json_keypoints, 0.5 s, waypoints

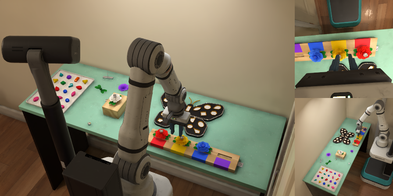R 402 -30 94, 0 -1 -100, -1 100 -1, 27. Base. Camera -612 -449 1267, 66 36 -66, 44 -90 -5
{"arm": {"points": [401.8, -28.5, 213.6, 402.1, -53.9, 94.0, 401.8, -6.6, 93.3]}, "base": [0.0, 0.0, 0.000]}

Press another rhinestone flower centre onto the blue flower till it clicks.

{"arm": {"points": [386.4, 164.2, 210.8, 386.6, 139.9, 91.0, 386.3, 187.2, 90.7]}, "base": [-0.2, 0.0, 0.000]}
